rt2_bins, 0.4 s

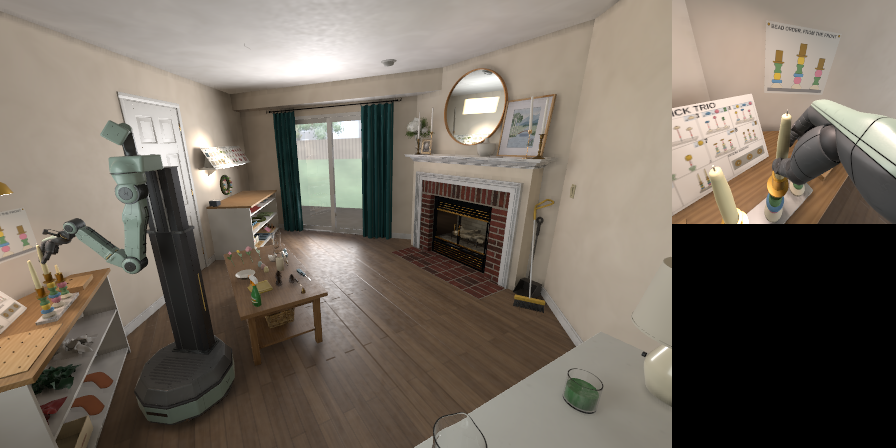R 233 -497 305, 41 -30 -86, -38 -92 13, 4, tips 20 41 148, 22 72 150, 9 54 76, -14 52 67. Base. Camera 1353 1292 853, -94 -16 -29, -15 99 -4

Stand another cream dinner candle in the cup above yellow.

0 125 122 125 141 121 128 255 128 128 128 128 128 128 128 128 128 128 128 128 128 128 128
